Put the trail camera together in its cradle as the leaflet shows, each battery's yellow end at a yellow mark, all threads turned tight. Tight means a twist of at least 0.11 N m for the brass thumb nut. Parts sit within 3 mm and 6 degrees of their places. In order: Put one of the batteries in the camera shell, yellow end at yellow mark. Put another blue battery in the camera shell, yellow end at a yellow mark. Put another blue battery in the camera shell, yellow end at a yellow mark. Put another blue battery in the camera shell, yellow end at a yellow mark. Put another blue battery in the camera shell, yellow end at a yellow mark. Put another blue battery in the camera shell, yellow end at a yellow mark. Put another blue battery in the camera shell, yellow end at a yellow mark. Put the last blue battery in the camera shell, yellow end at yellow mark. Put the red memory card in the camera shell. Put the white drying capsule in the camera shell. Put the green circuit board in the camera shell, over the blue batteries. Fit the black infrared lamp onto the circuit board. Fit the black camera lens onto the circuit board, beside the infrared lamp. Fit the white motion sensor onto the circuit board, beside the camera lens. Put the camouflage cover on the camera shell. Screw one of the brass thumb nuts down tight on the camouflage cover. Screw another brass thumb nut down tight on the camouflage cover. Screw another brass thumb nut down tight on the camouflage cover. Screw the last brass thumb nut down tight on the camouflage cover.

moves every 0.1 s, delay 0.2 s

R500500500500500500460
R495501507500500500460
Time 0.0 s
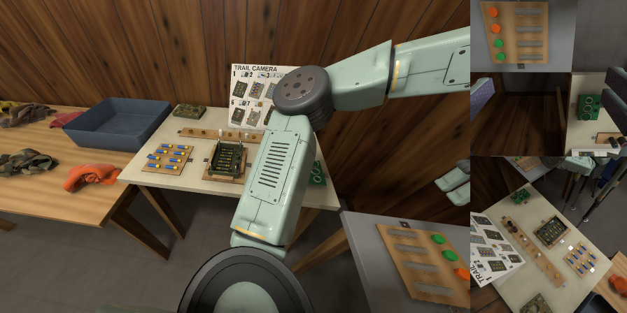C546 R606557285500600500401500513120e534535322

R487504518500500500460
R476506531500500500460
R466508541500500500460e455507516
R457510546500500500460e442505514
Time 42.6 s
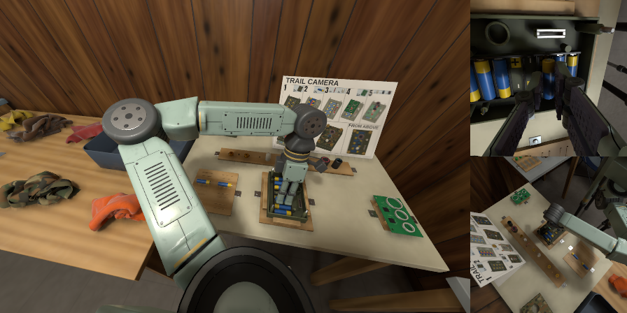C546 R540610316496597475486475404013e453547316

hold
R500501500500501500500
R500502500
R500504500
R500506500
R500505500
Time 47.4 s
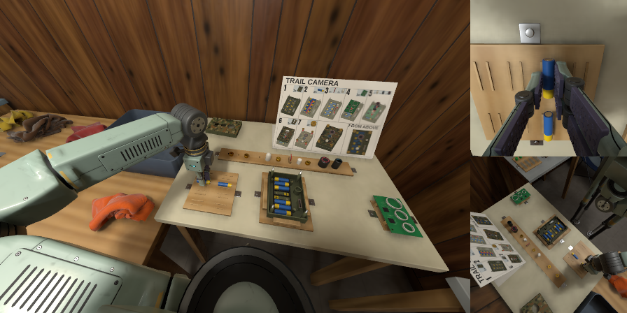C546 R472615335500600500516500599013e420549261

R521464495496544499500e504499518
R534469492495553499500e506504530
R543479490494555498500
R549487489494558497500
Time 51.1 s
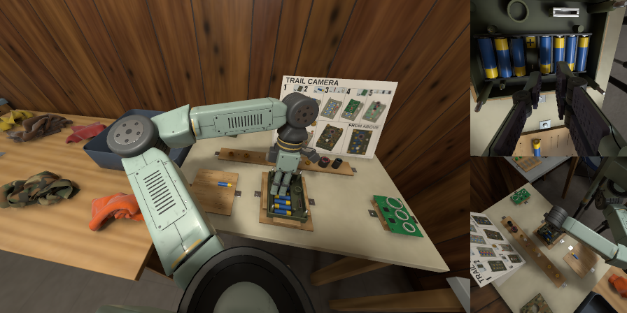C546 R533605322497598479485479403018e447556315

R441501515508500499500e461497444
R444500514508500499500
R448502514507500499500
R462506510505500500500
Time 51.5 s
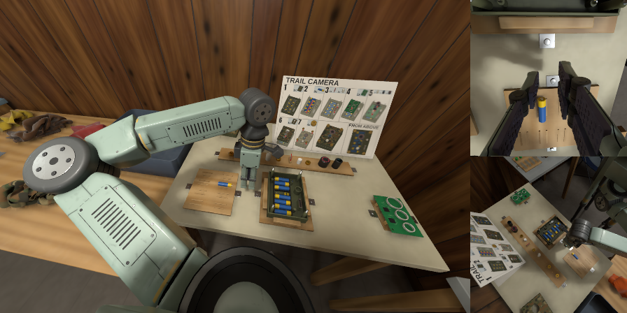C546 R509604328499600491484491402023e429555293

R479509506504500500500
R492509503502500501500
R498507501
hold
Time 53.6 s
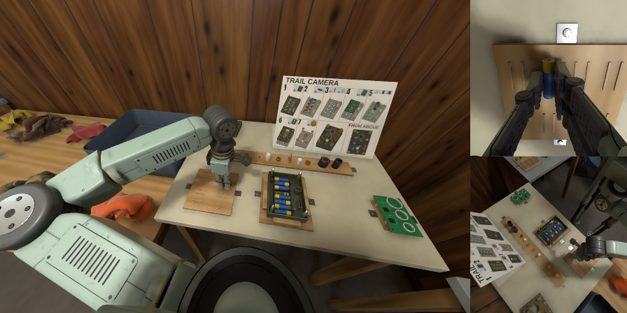C546 R492615332500600500484500401013e420565278

R522482496
R541484493
R553488491
R558489490
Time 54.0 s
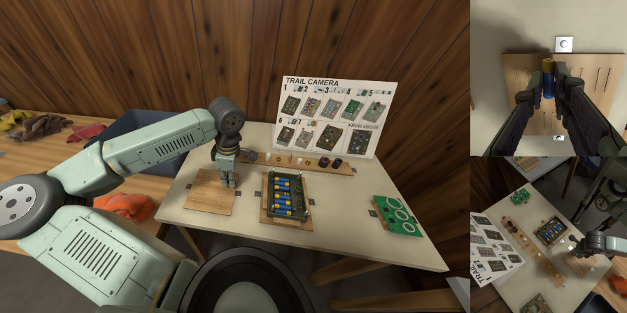C546 R498609331500600500484500401013e422562281

R559490489
R559491489
R558496490
R552503491
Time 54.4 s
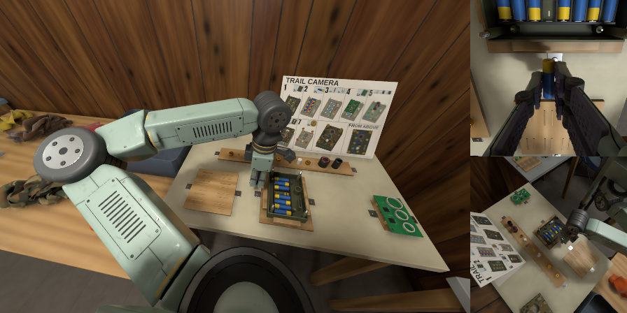C546 R523604327499600500484500401013e435552299

R534512494
R515517497
R504515500
R501509500
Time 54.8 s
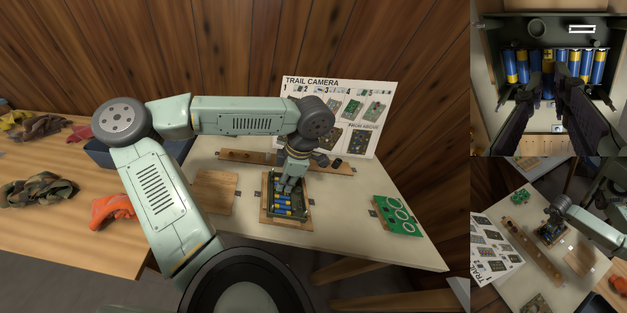C546 R541606324499600500484500401013e451546314

R500504500
hold
hold
hold
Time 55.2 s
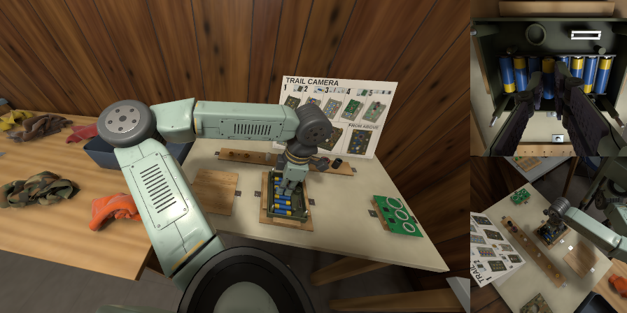C546 R541610324500600500484500401013e451548315

R499501500
R499502500
R499503500
R500503500
hold
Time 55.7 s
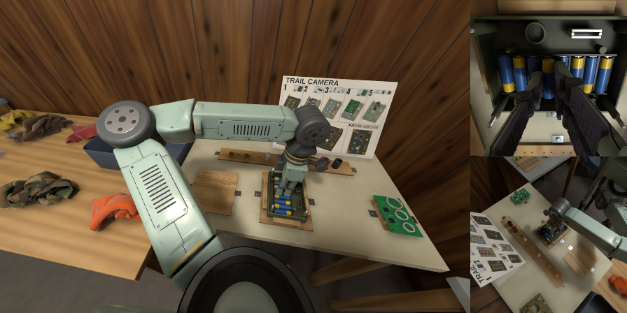C546 R541610324500600500484500401013e451548315

R500501500500500499510
R500501501500500499503
R500499501500501500500
R500493500500502500500
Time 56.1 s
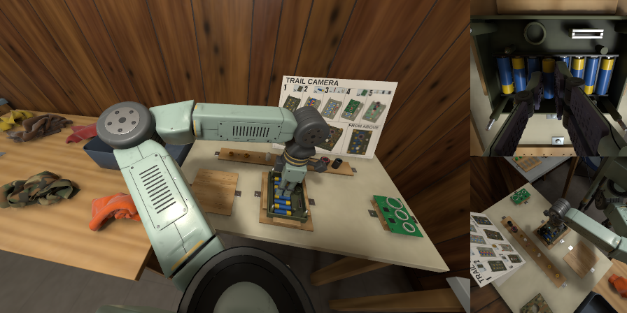C546 R541611324500600500484500401016e451548315

R501485502500506500500
R506480514500521500500
R512479528500537500500
R517486539500547500500
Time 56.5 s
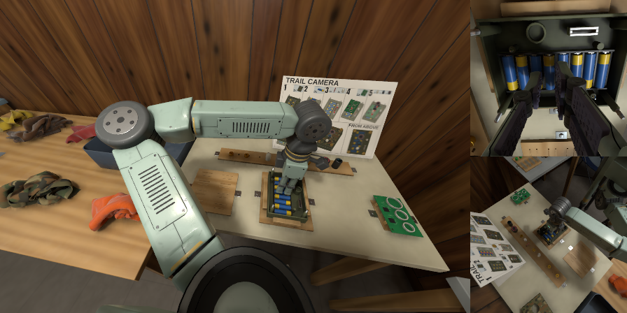C546 R541607325500600500477500403017e451548314

R520493545501550501500
R521497548501551501500
R521498548501551500500e530511519
R520499546501549500500e528498513
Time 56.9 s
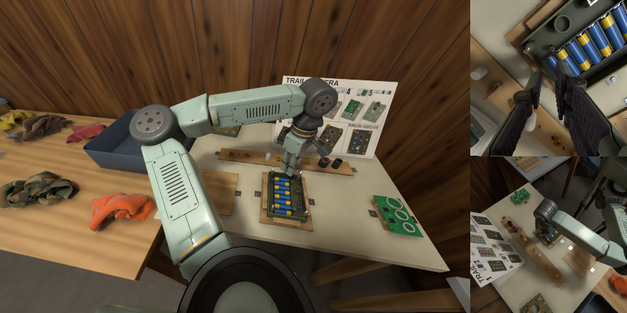C546 R548601342500600500421500439017e459554323

R519499542501545500500e528496511
R514503531501534500500
R507508517501520500500
R502508507501509499500
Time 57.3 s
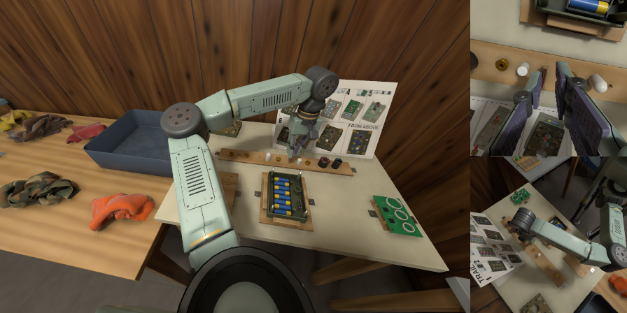C546 R556601360500600499400500503017e472556330

R501506502
R500503500501500500500
R500501500
hold
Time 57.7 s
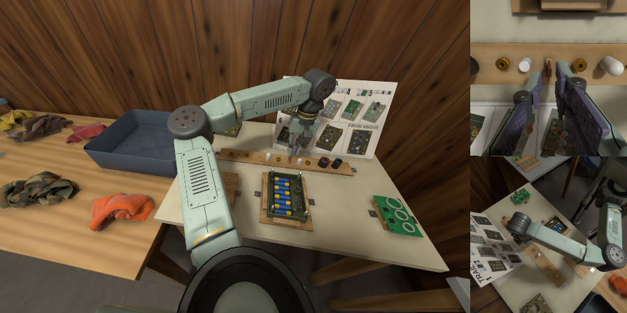C546 R557604363500600499401500515017e474558331

hold
R500505500
R500511501
R499515501
R499514500
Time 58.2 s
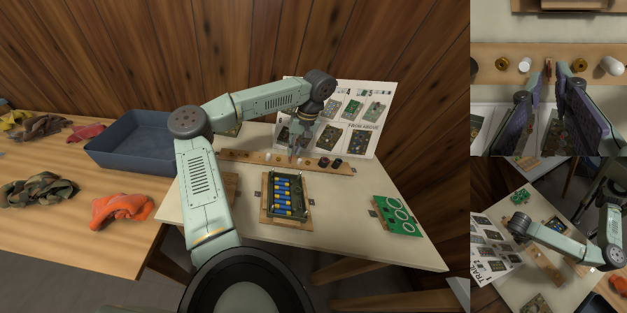C546 R557605363500600500401500515017e474559331

R500510500
R500506500500500500483
hold
hold
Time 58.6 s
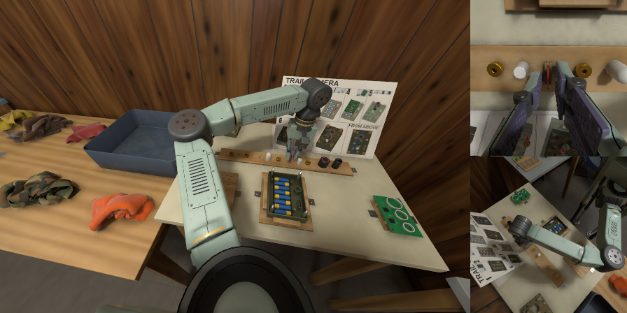C546 R557610363500600500401500515017e474561332

R500500500
hold
hold
R500499500
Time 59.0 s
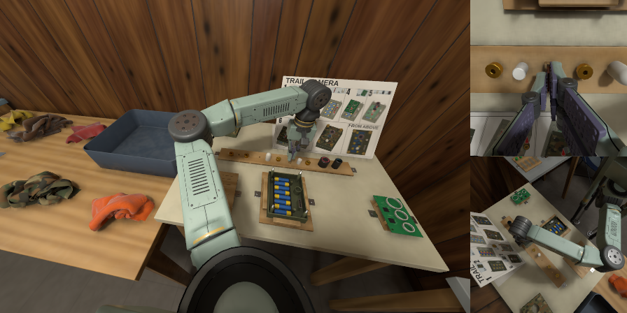C546 R557611363500600500401500515002e473562332

R500492500
R500482498
R499470489502500500500
R498462478504500499500
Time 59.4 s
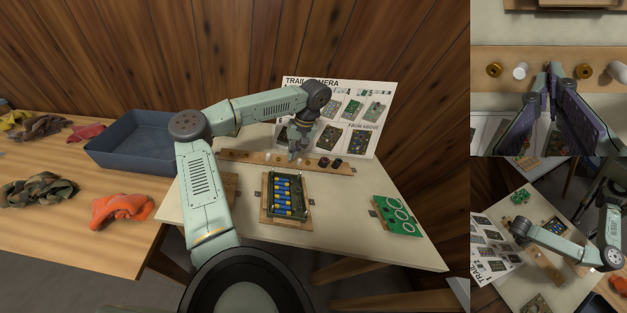C546 R557610363500600500401500515001e474561331

R496467463504500499500
R494476451504500500500
R494487444504500500500
R494493443503500499500
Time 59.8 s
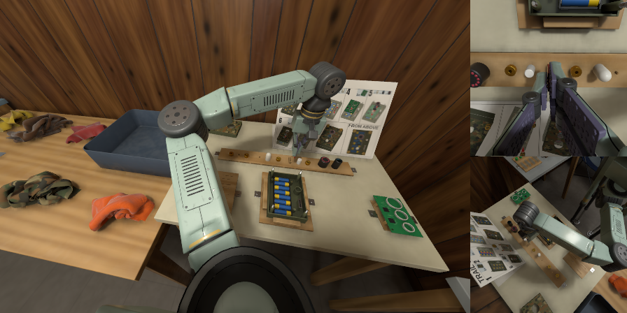C546 R557596354501600505401500515001e470553328

R493497442503501499500
R493501441503501500500
R494511446503500500500
R496521454502500499500
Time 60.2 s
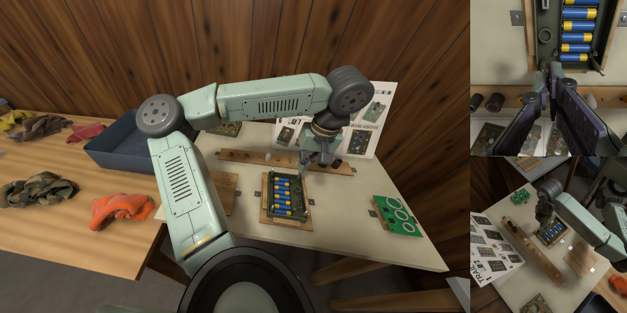C546 R554592330502599512401500516001e464548323

R497524471501500499500
R499521488
R500516497500500500500
R500509499
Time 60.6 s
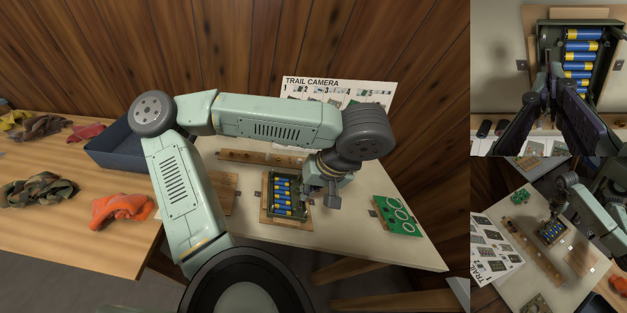C546 R552599312502598517401500516001e463546322

R501503500
hold
hold
hold
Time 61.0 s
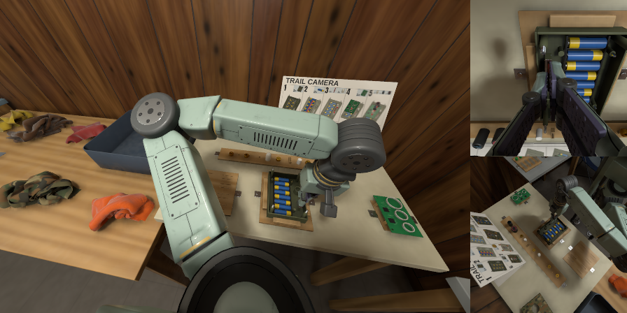C546 R552603311502598517401500516001e463547323

R500501500
hold
R500502499
R500504499
R500504499
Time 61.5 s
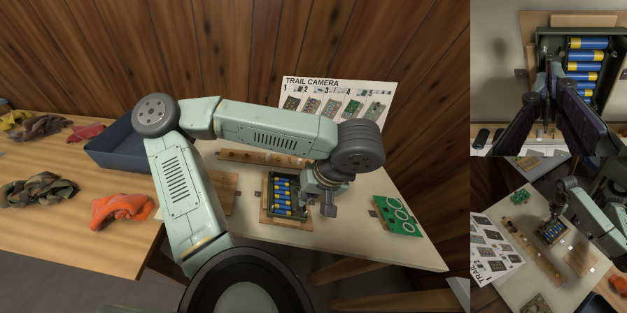C546 R552604311502598517401500516001e463547323

R500502498
R500501499497500500500
R500501501492500501500
R500502503488500502500
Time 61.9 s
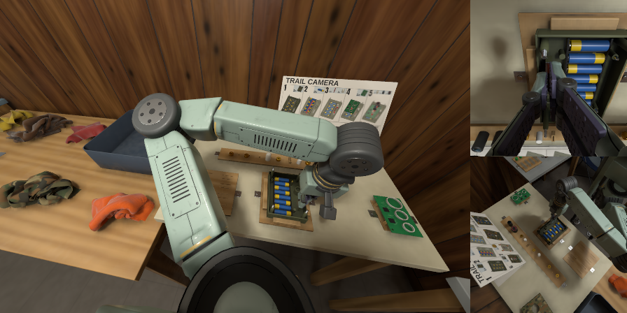C546 R552605310502598517401500516001e464548323

R500504503489500502500
R500505502493500501500
R500505501497500500500
R500506501498500500500
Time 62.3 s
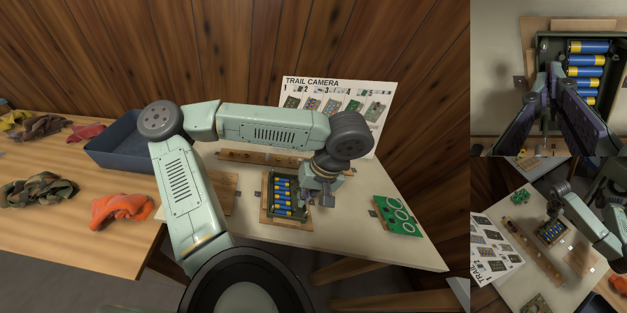C546 R552606311500600503401500515001e463552324

R500505501
hold
hold
R500500500500500500510
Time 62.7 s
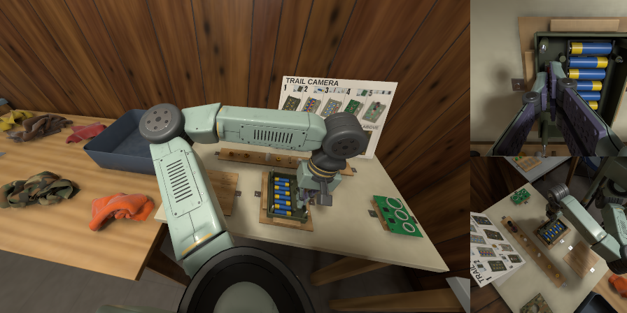C546 R552608312500600500401500516001e463554325

R500500500500500500506
hold
hold
R500499500500499500500
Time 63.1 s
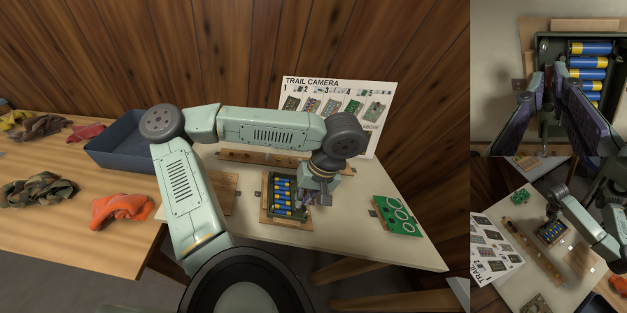C546 R552608312500600500401500516012e463554325

R500491500500497500500
R501482503500493500500
R505473516500478500500
R509471532500463500514
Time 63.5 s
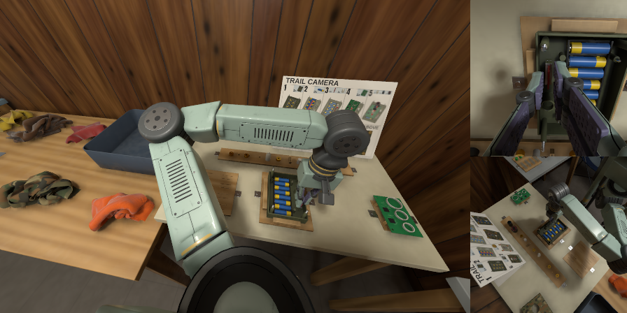C546 R552605312500600500401500512012e463554325

R514480547500455500500
R517494556500452500500e518495506
R517505560500451500500e521502510
R517509561500450500500e523499509
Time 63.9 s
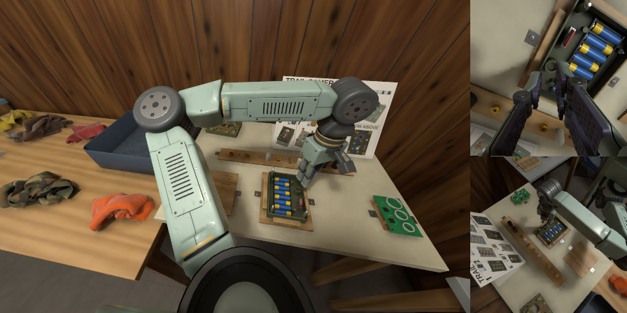C545 R557596327500600500408500460021e466544323

R517509560501451500500e525507513
R516511554501455500500e525515515
R511517539501465500500
R506520521502478500500
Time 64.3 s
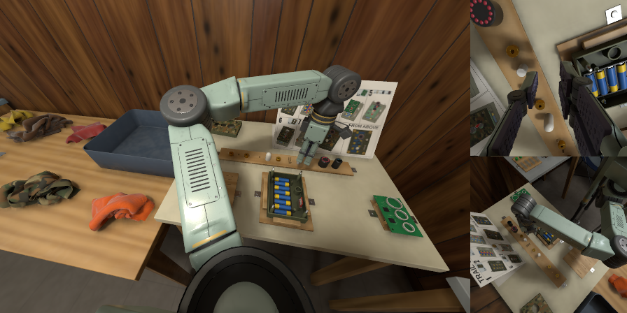C545 R563599352500600499457499410026e476546328

R502515507502490500500
R500509501
R500505500
hold
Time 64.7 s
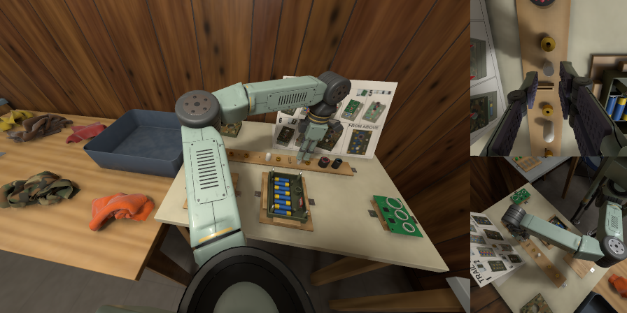C546 R566605360500600500485500401026e481549331

R500501500500500500500
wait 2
R500505499
R500510499
R500513500
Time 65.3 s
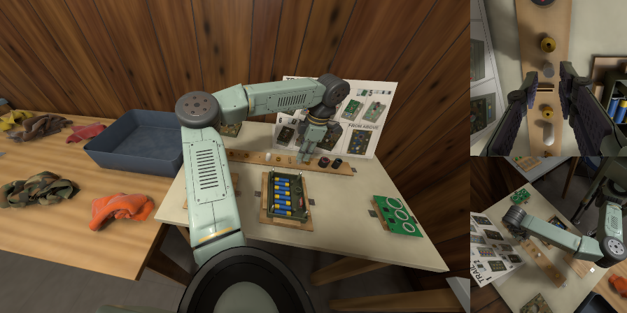C546 R566606360500600500485500401026e480550331

R500512500
R501508500
R500504500500500500483
R500502500
